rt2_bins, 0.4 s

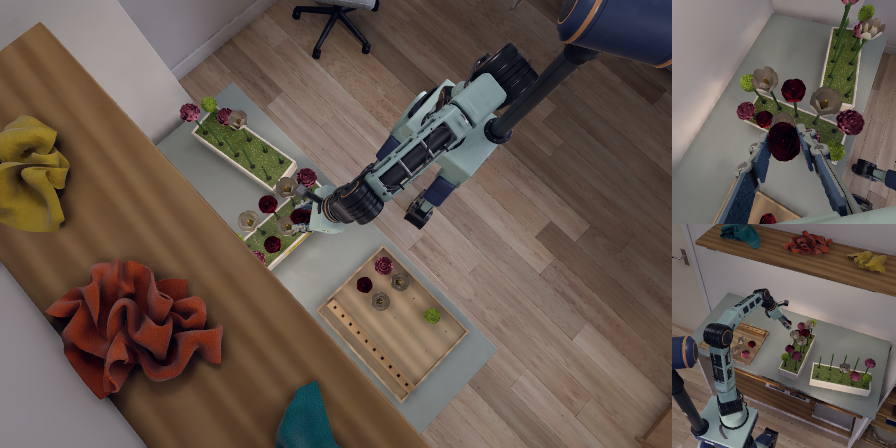R 566 -111 337, 28 -41 -87, -83 -55 0, 40. Base. Camera 647 80 1260, -13 -12 -98, -66 75 0

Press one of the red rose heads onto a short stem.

0 108 56 143 129 127 104 187 128 128 128
